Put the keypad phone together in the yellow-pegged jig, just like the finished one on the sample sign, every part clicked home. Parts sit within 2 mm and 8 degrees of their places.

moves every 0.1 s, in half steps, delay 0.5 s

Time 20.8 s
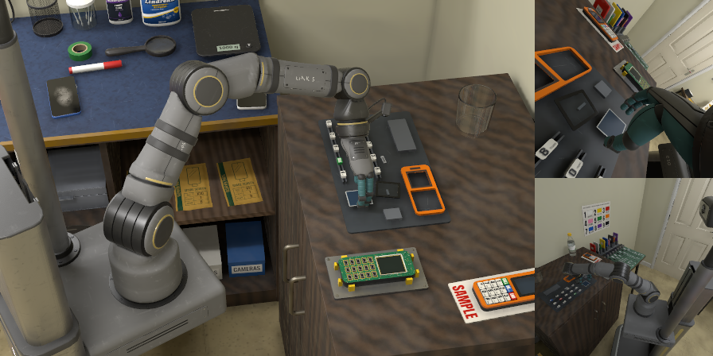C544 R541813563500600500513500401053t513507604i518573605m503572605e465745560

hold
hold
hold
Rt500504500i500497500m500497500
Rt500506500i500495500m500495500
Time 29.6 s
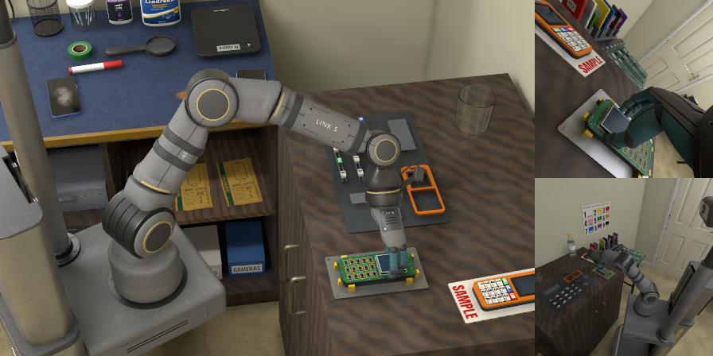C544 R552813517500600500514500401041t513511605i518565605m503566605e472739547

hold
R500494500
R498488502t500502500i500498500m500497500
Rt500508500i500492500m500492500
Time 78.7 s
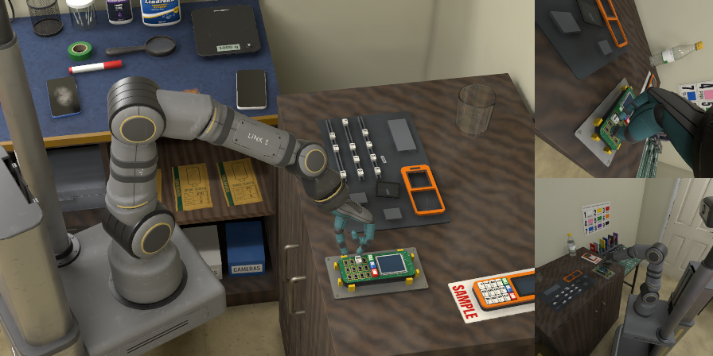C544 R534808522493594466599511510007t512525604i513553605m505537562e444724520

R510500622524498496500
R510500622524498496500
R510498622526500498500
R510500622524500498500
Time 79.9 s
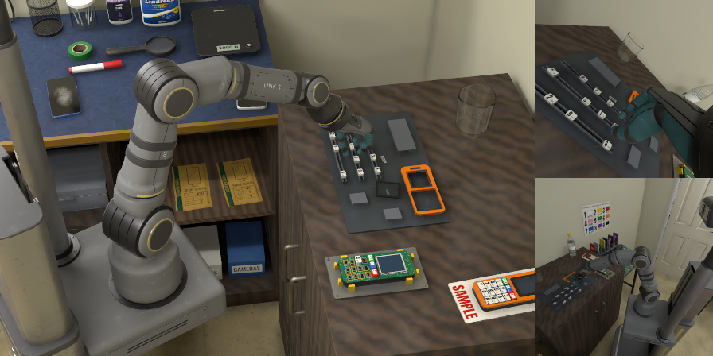C544 R539807590497600508599502514008t512525604i513553605m505537562e455729540

hold
hold
hold
hold
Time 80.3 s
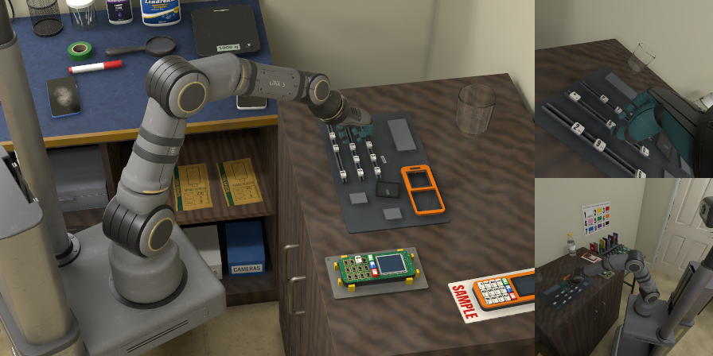C544 R540812600497599516599501514008t512525604i513553605m505537562e458731545

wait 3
R502506500
R502514500
R502518502
R500516502
hold
R500504500502502500500
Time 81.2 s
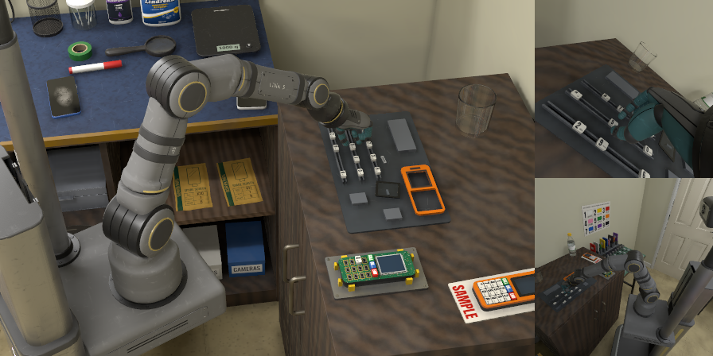C544 R540813600498599517599500514008t512525604i513553605m505537562e458732545

hold
hold
hold
Rt500502500i500499500
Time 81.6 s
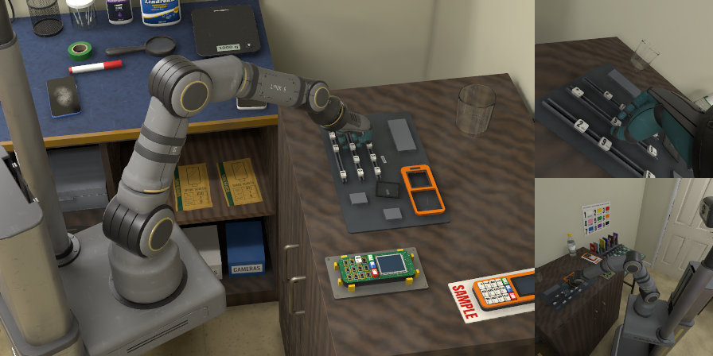C544 R540816600498599517599500514008t512525604i513553605m505537562e459733547

Rt500505500i500496500
hold
Rt500504500i500496500
Rt500504500i500496500
Rt500499500i500498500
Rt501503499i501496499m500500499
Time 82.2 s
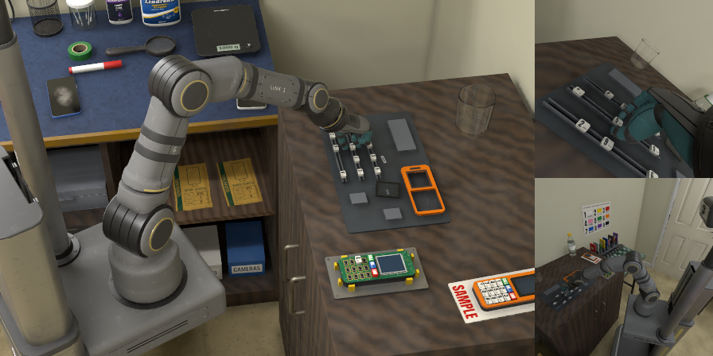C544 R540817600498598518599500513008t512525604i513553605m505537562e459733547

Rt501504498m500500497
R502498498t501506498i501495498
R502486498m500500497
R502472494t500505499m500500497
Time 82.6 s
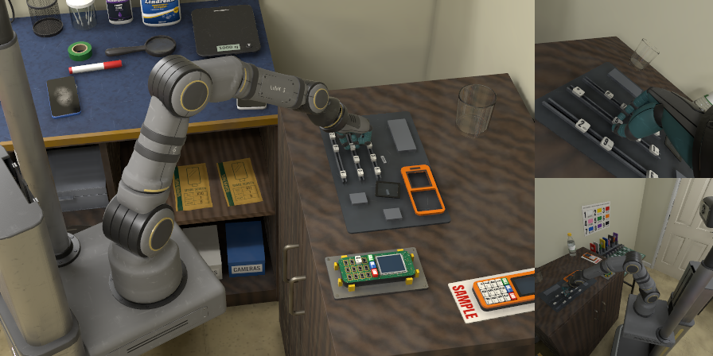C544 R540817600498598518599500513001t512529604i513550605m505537562e459733547

R500458472
R498456444
R498464414
R499478394
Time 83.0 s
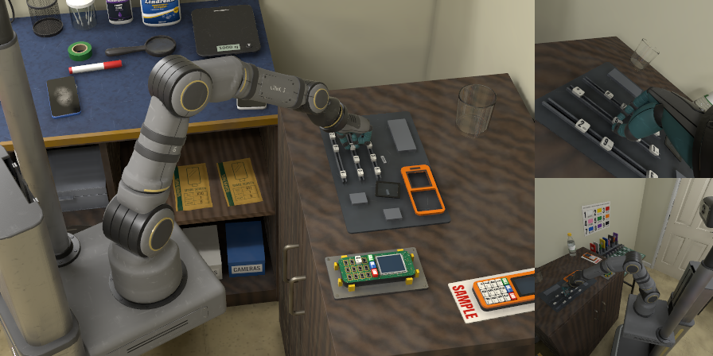C544 R540817600498598518599500513001t513530604i514549605m505537560e459733547

R498492382
R497498378
R498500380
R498500380
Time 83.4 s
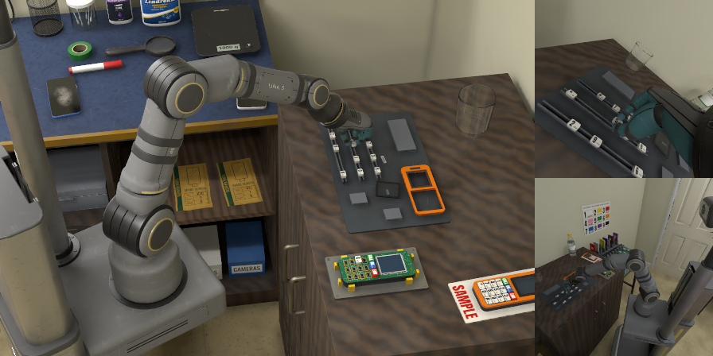C544 R540810596498598518599500513001t513530604i514549605m506537557e457730542

R500500380
R499500378
R497500378
R498500380
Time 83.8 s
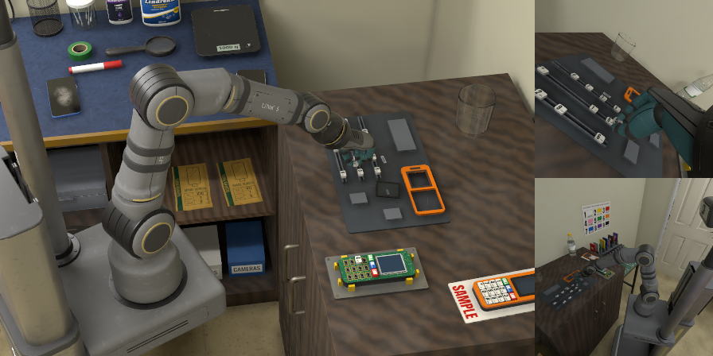C544 R539808576498598518599499513001t512530604i514549605m506537557e452726531

R498500380
R500500380
R500502384
R499506396
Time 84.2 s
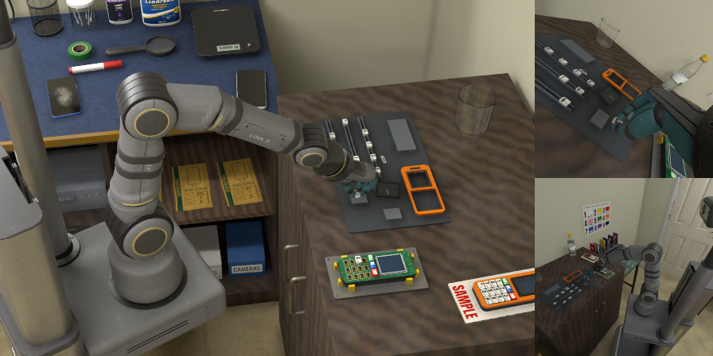C544 R539808551498598518599500513001t512530604i514549605m506537557e447724522

R498512420
R500516446
R500514474
R501506490
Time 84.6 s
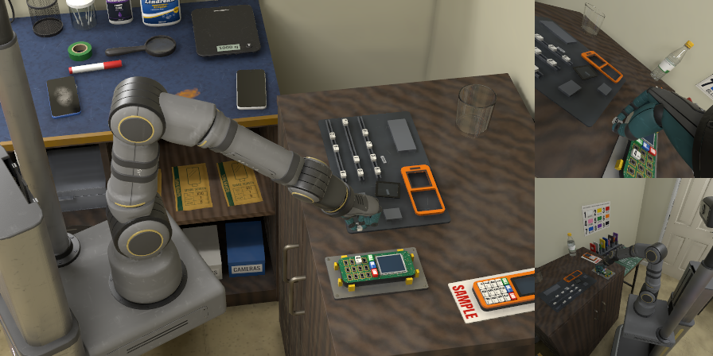C544 R538808532498598518599500513001t512530604i514549605m506537557e445724520

hold
hold
hold
hold
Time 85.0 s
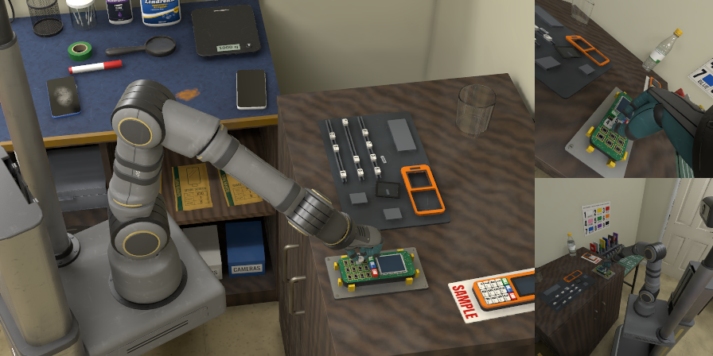C544 R538810515498598518599500513001t512530604i514549605m506537557e449724519

hold
R502502502
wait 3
R500504500500504500500
R498508500500508500500
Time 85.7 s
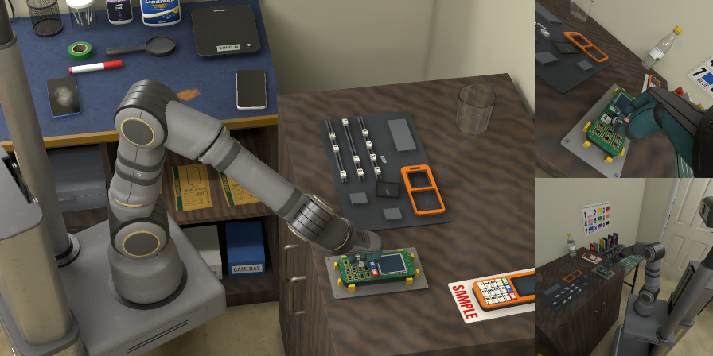C544 R538810515498598518599500513001t512530604i514549605m506537557e449724519

R498512500500508500500
R500512500500506500500
Rt501505499i500496499
Rt501504499i500497499
Rt500501500i500499500
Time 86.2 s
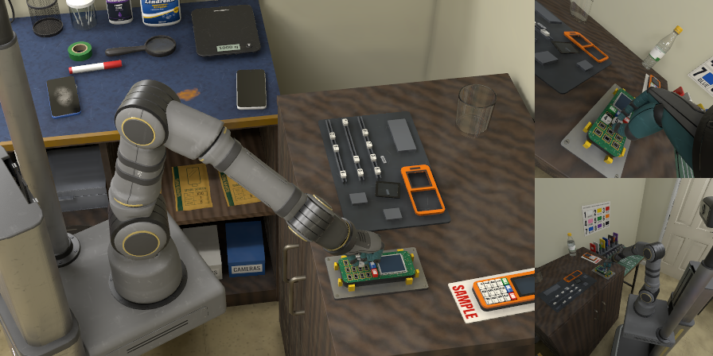C544 R538811515498598518599500513001t512530604i514549605m506537557e449724519

Rt500499500i501500500
Rt500498500i500501500
Rt500498500i500501500
hold
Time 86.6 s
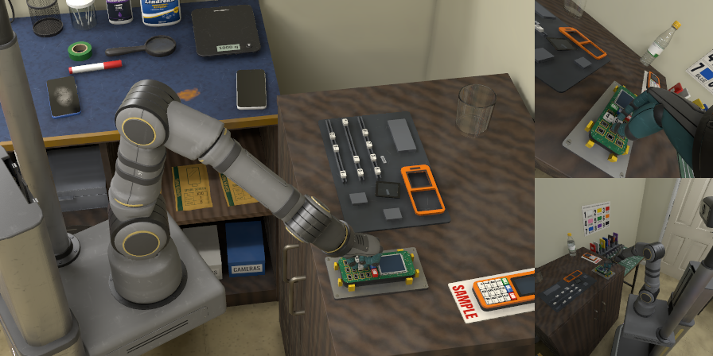C544 R538813515499598518600500508001t512530604i513549605m506537557e449724519

hold
hold
hold
hold
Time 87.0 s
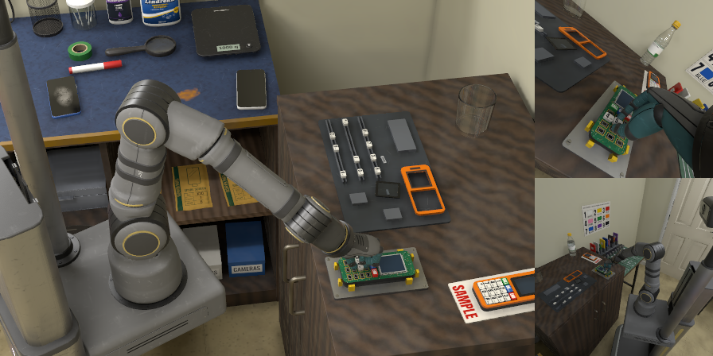C544 R538813515499598518600500508002t512529604i514550605m506537557e449724519

R500496500
R500490500
R500484500500498502500
R492484499499492514500i500501500m500500501
R486490495498484524500m500500502
R486500495496486522500t500499500
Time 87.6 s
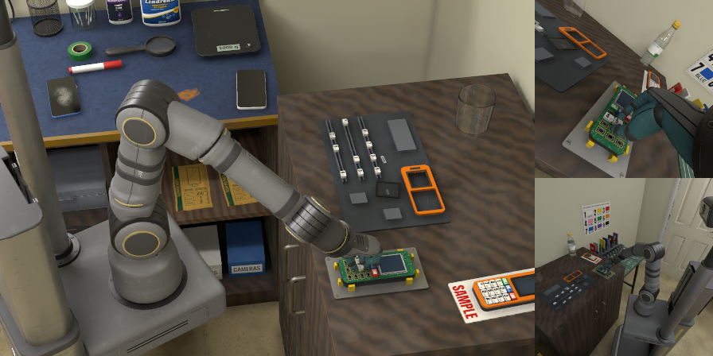C544 R538813515499598518600500508004t512527604i513550605m506537557e449724519

R494506496m500500502
R498508500i499501500m500500502
R500510500
Rm500500502
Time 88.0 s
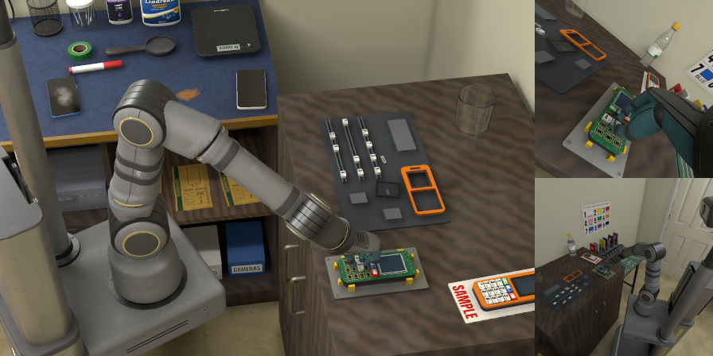C544 R537810515496598518599502510004t512527604i513551605m506537557e448724519

hold
Ri500502500
Rm500500501
hold
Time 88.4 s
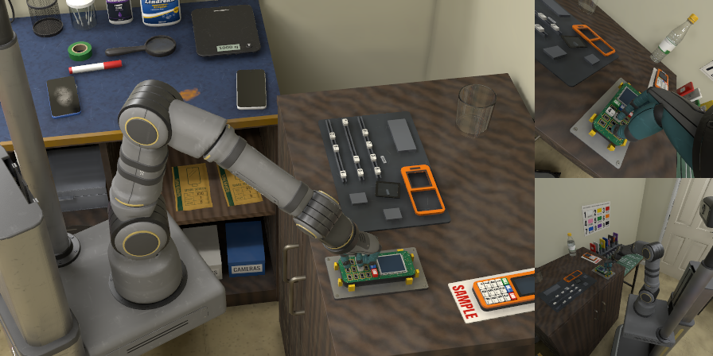C544 R535811514486598515598512516005t512527604i513551605m506537560e451725519

R500502502t500499500i499504501
R501490510
R500478522i499505501
R500474554498500498500i500502500
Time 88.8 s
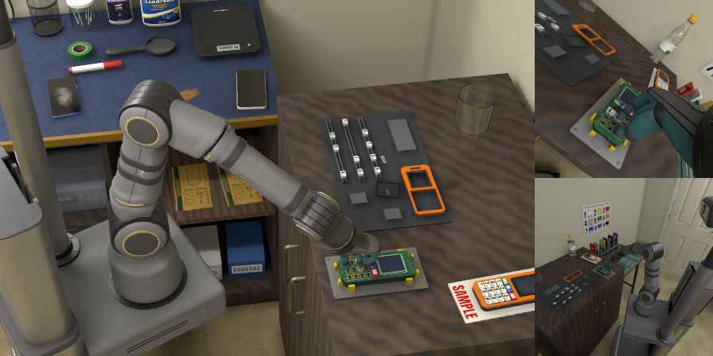C544 R535811514486598515598511516005t512527604i513551605m506537562e451725519

R498478584494500494500t501499500i500499500
R499488606491502493500
R498494616491502493500
R498498620493500492500
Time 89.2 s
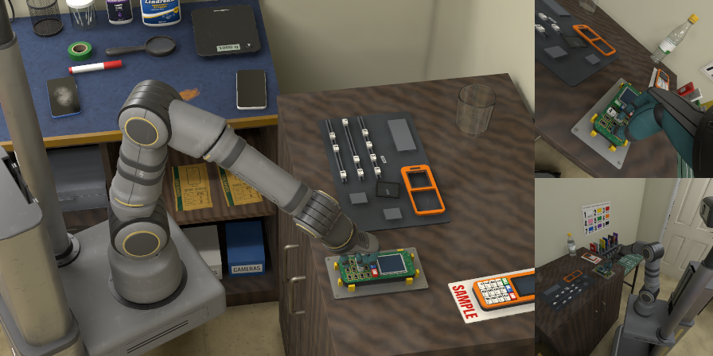C544 R535810516486598515598512516007t512526604i513555606m506537562e449724519

R499498622493500492500
R498500620493500492500
R498500620493500492500
R498500620493502492500
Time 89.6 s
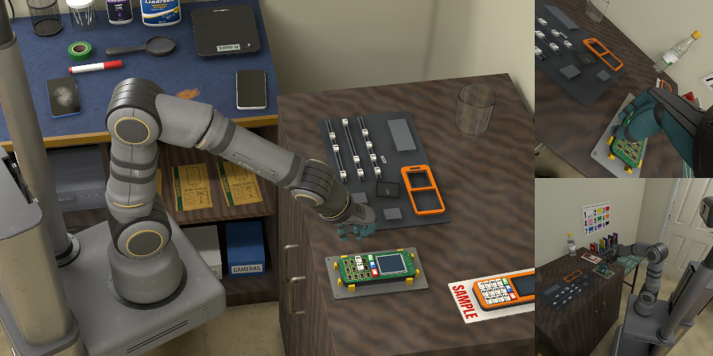C544 R534807533489599511599509515008t513525604i513554606m506537562e444724520

R498502620493502492500
R498510612493502492500
R499520600493500492500
R499530568
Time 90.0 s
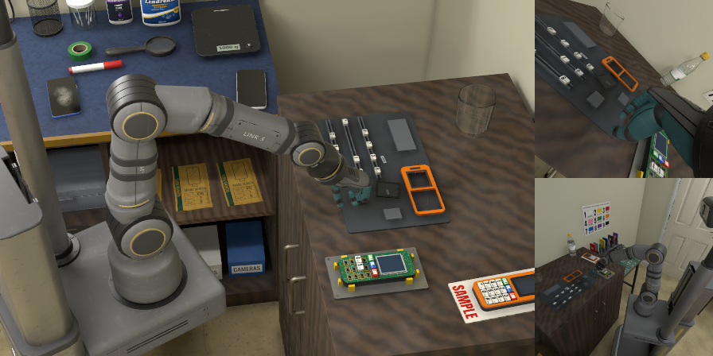C544 R534807552494600506599505515008t513525604i513554606m506537562e444724522

R501534538498500496500
R501526510
hold
hold
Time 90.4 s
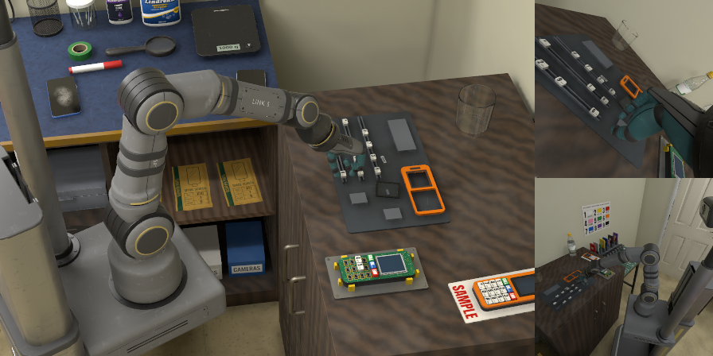C544 R533808575498600501599501514008t513525604i513554606m506537562e451725529

hold
hold
R502500500
R502504500
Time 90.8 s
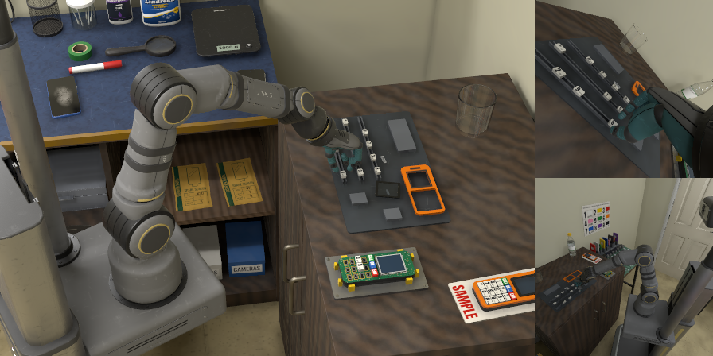C544 R533813580500600500599500514008t513525604i513554606m506537562e454726533

R502512500
R502516500
R500516498
R500512498
hold
R502502500
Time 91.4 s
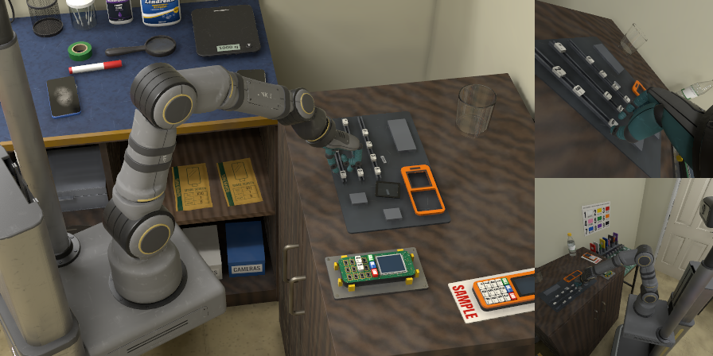C544 R533814580500600500599500514008t513525604i513554606m506537562e454727533

hold
Rt500503500i501496500
Rt500505500i501494500
Ri501494500
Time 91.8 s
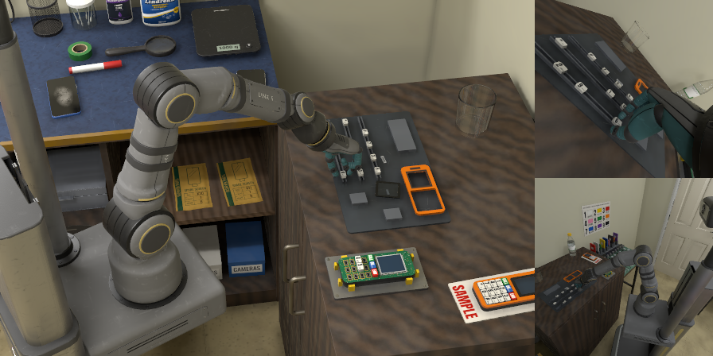C544 R533816580500600500599500514008t513525604i513554606m506537562e455727534

Rt500505500i501494500
Rt500501500i500498500
Rt500504499i501494498m500500499
R500498500t500504498m500500497
R500486498t500506498i501492497
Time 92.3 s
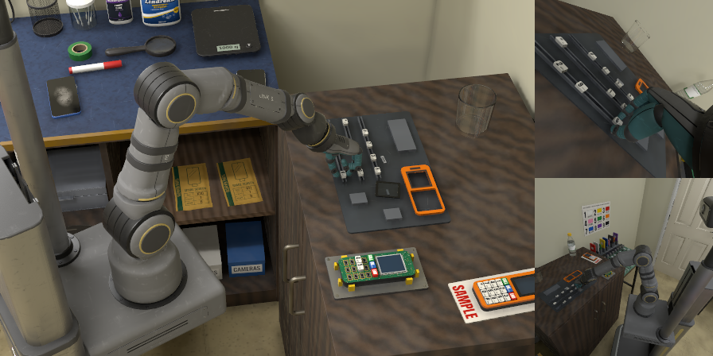C544 R534816580500600500599500514004t513527605i513551606m506537562e455727534

R500470494m500500497
R502458466m500500497
R505456433i501493498
R509468401
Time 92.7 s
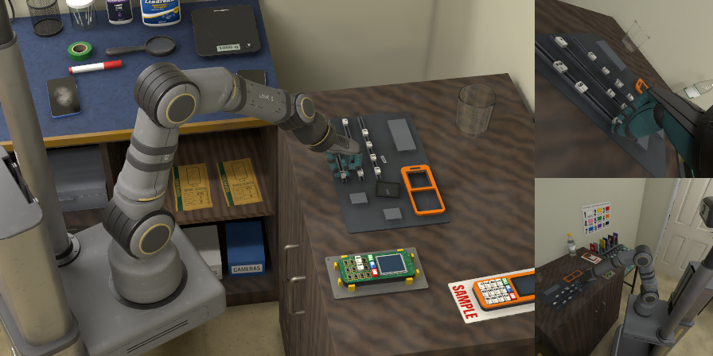C544 R534816580500600500599500514001t513529605i514549606m506537562e455727534

R510482383
R511494375
R509498373
R509500373
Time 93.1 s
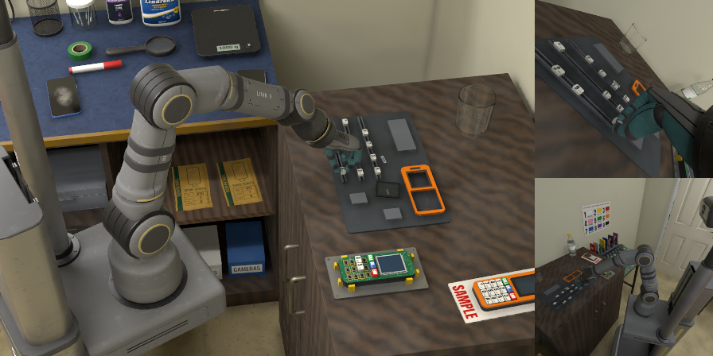C544 R533812578500600500599500514001t513529604i513548606m506537558e453726532

R509500373
R511500373
R511500373
R509502377
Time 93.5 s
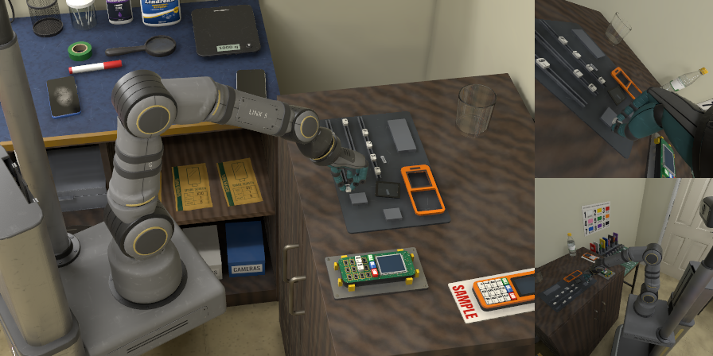C544 R535808556500600500599500514001t513529604i513548606m506537557e445724523

R508504385
R508512411
R506516439
R504514470
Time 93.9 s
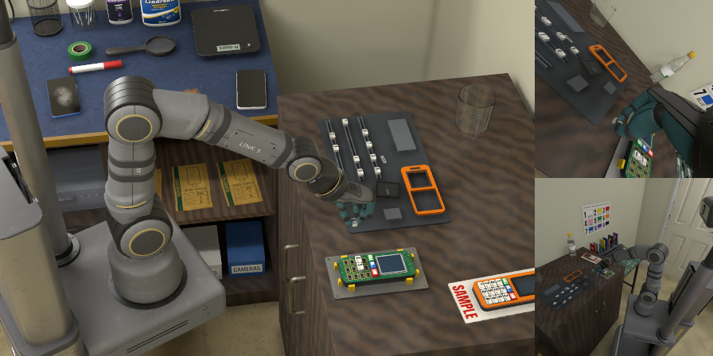C544 R536808536500600501599500514001t513529604i513548606m506537557e443723520

hold
hold
hold
R502504500500504500500
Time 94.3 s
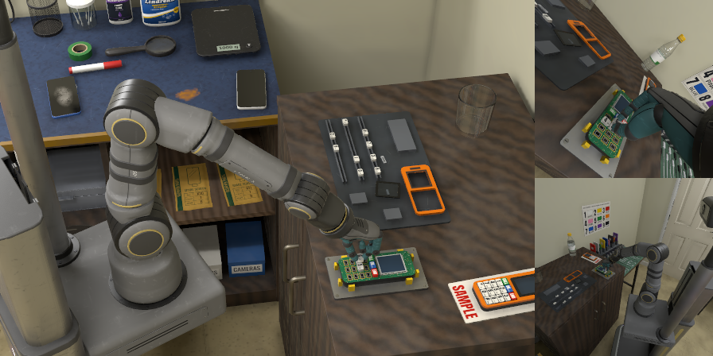C544 R538809514500600501599500514001t513529604i513548606m506537557e446724519

R504508500500508500500
R502512500500508500500
R502512500500506500500
hold
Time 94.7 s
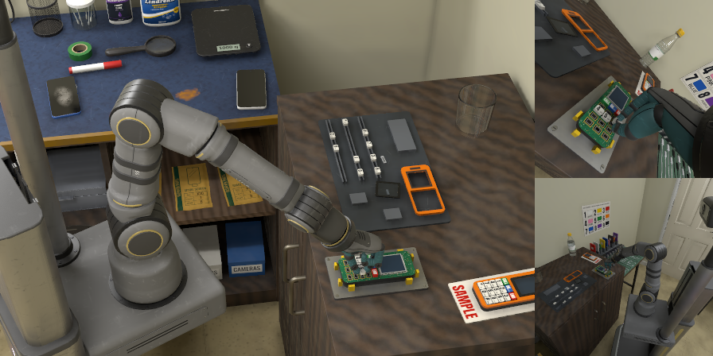C544 R538810511500600500599500514001t513529604i513548606m506537557e447724519

Rt501505499i501495499
R500500500t500502500i500498500
R498500500t500499500i500501500
Rt500498500
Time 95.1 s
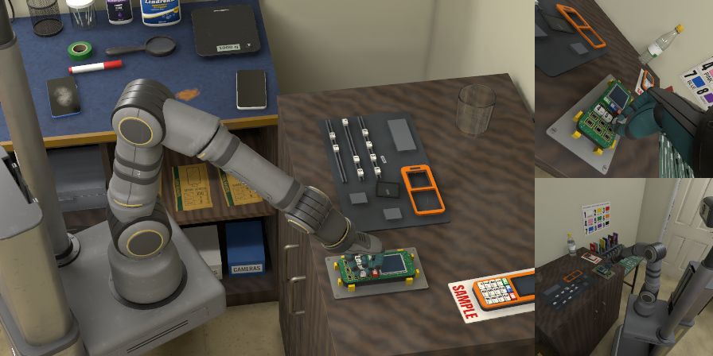C544 R538812511500600500600500510001t513529604i513548606m506537557e448724519

Ri500502499
Rt500497500
Rt500498500i500502500
R500498500t500499500i499502500
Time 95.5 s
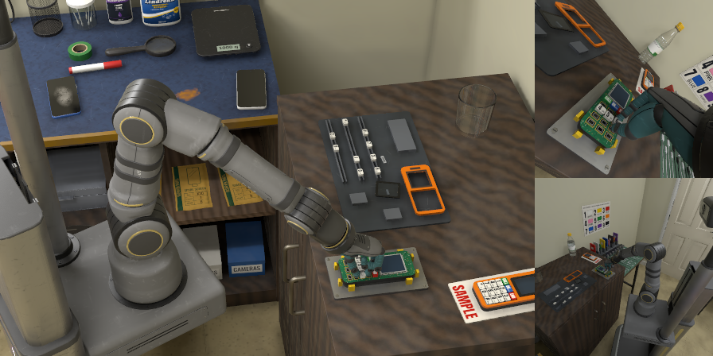C544 R538813511500600500600500509002t513529605i513549606m506537557e448724519

R500496500
R500490500m500500502
R500484500500500502500i500501500m500499503
R494486498499494514500m500499503
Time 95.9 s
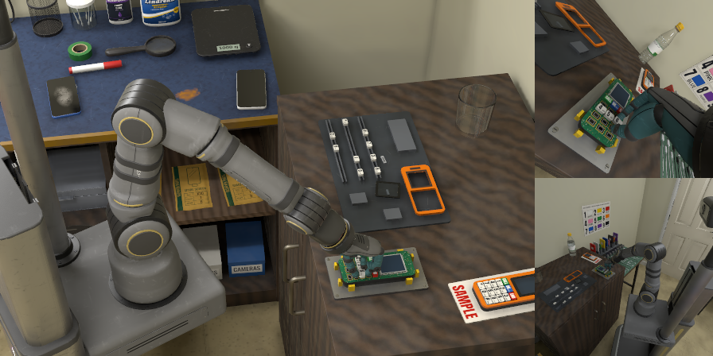C544 R538813511500600500600500509005t513526605i513551606m506537557e448724519

R486492495498490526500m500499503
R486500495496492524500m500500502
R492504497
R498508498m499501501
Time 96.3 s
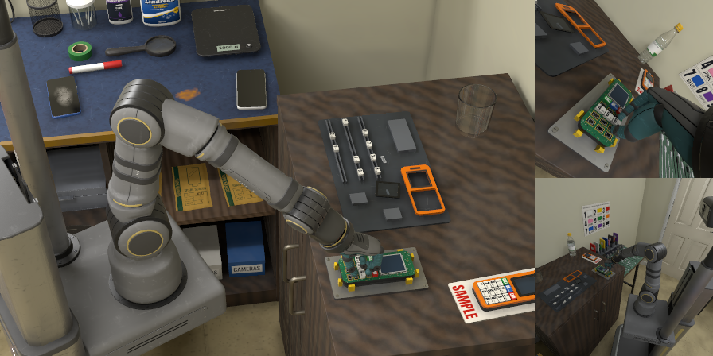C544 R538812511500600500600500509006t513526605i513552606m506537558e447724519

R500510500
hold
hold
hold
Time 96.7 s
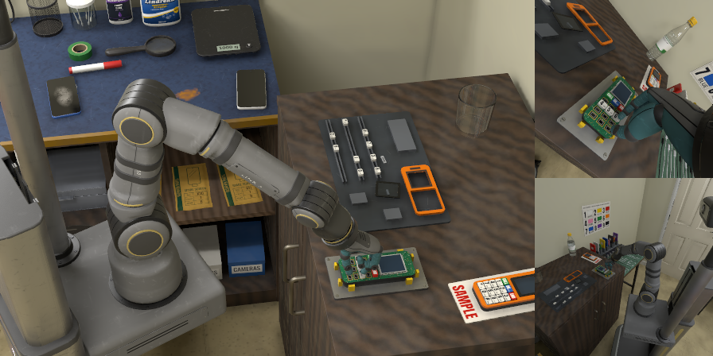C544 R535810510488599498598512514006t513526605i513553606m506536561e448724519

R499492512t500499500i499502500
R500478528502500500500
R502474564504500500500
R503480596506500498500
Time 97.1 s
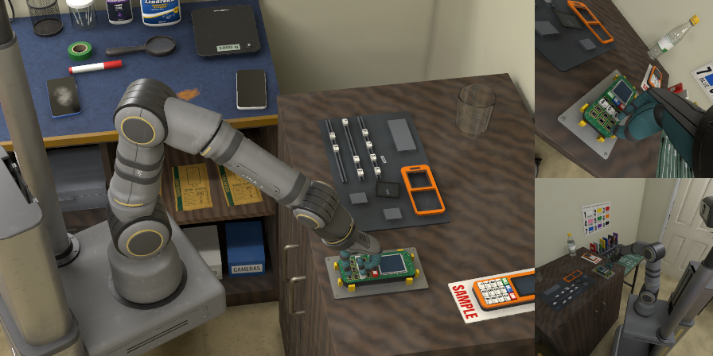C544 R535811510488599498598512513006t513526605i513552605m505537562e448724519

R504490620506500498500
R503494628506500498500
R503498630506500498500
R503500630508500495500
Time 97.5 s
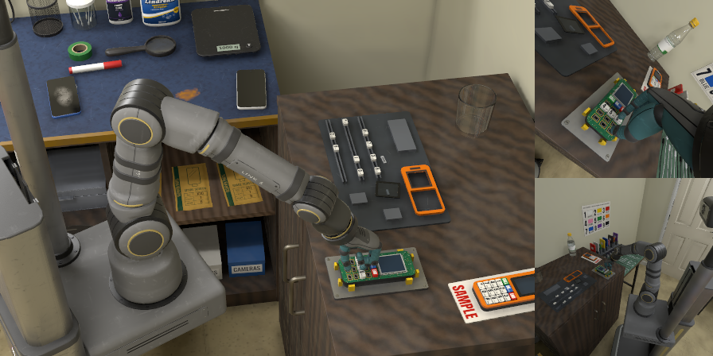C544 R535809513488599499598512513007t512525605i513554605m505537562e447724519

R503500632508500495500
R503500632508502495500
R503500632508502497500
R503500630508500497500
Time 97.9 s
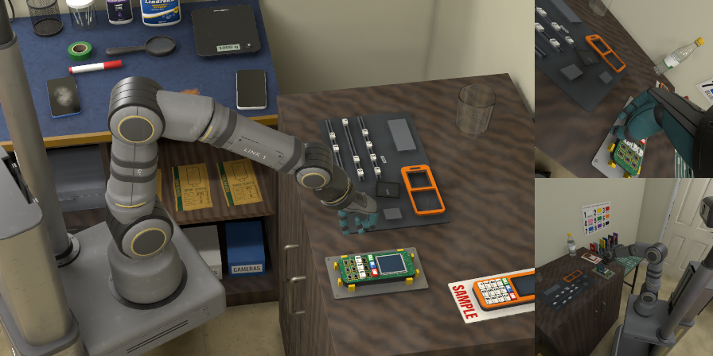C544 R536807534489599502599510514008t512525605i513554605m505537562e445724520

R503500630508500497500
R503500630508500495500
R503500630508500495500
R503500628508500495500e523522565
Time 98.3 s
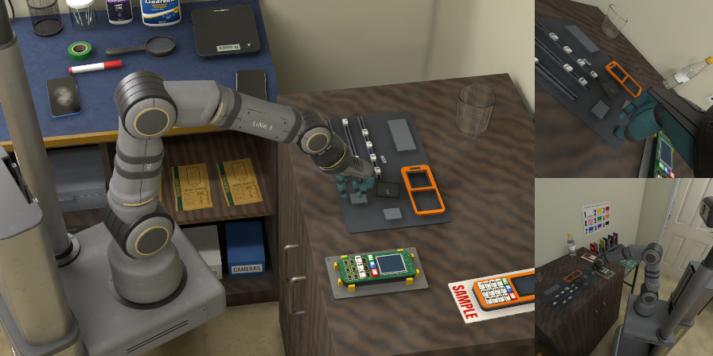C544 R536807558492600506599507514008t512525605i513554605m505537562e448724524

R503500628508500497500
R503502628508500495500
R503508624
R502518614506500496500
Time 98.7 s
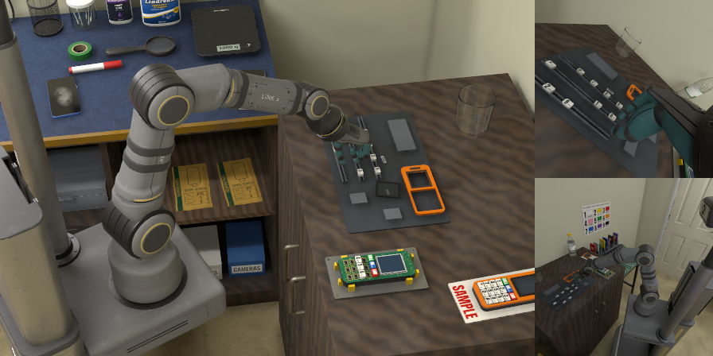C544 R537807582494599510599505514008t512525605i513554605m505537562e453726532

R502530580506500498500
R501536544506500498500
R501528514
hold
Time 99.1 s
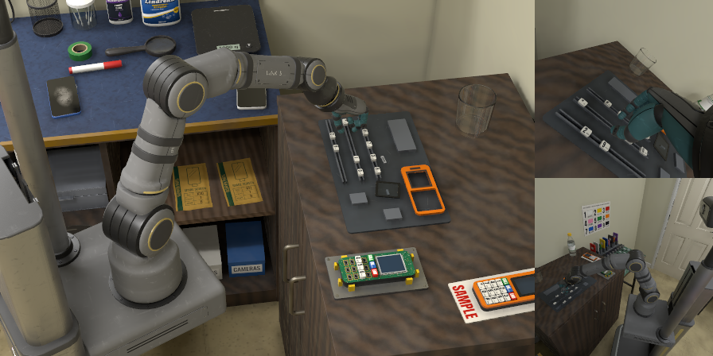C544 R537807606496599514599502514008t512525605i513554605m505537562e457731544

hold
hold
hold
hold
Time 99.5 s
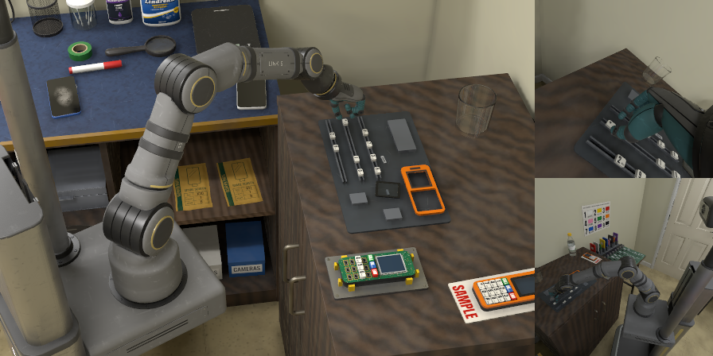C544 R537812620497599517599501514008t512525605i513554605m505537562e460737554

hold
R502498496
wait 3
R500508500
R500516502
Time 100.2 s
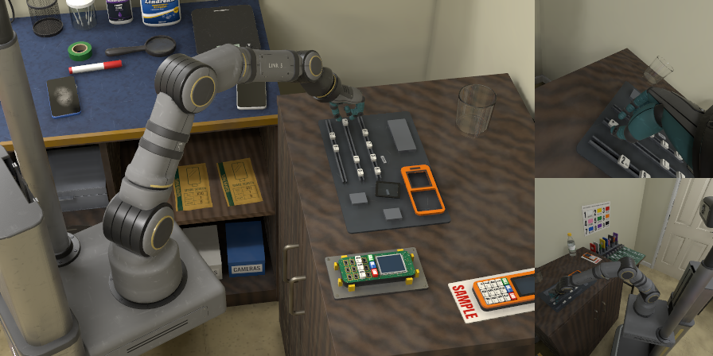C544 R537813620497598517599500514008t512525605i513554605m505537562e460738555

R500520502
R500516502
hold
R500504500500502500500
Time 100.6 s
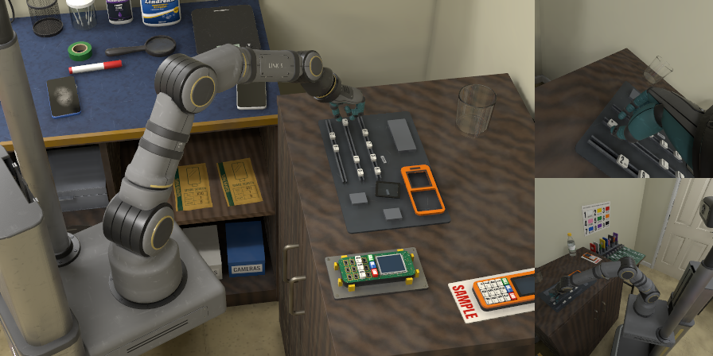C544 R537813620497598517599500514008t512525605i513554605m505537562e460738555

hold
hold
hold
Rt500504500i500497500
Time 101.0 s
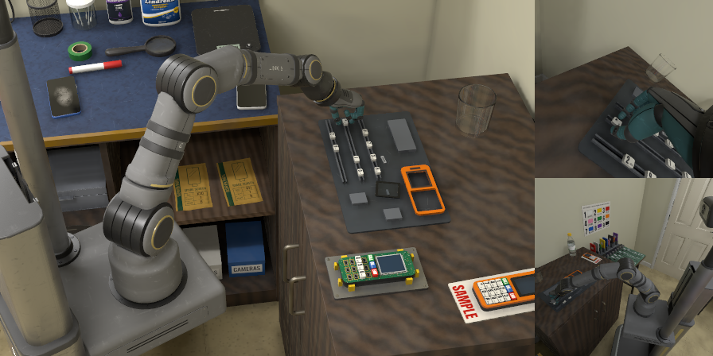C544 R537816620497598517599500514008t512525605i513554605m505537562e461739556

Rt500506500i501495500
Ri501494500
R502498498t500505500i501494500
Rt500502499i500498499
Rt501505498i501495498m500500499
R500498500m501500497
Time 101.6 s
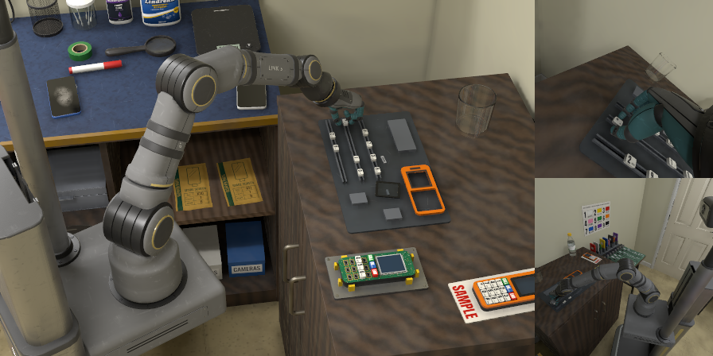C544 R537817620498598517599500513006t512526605i513553606m505537562e461739557

R500486500t501507498i501494498
R500470494500498502500m500500497
R500458468500498506500t500506499m500500497
R500454436499498512500
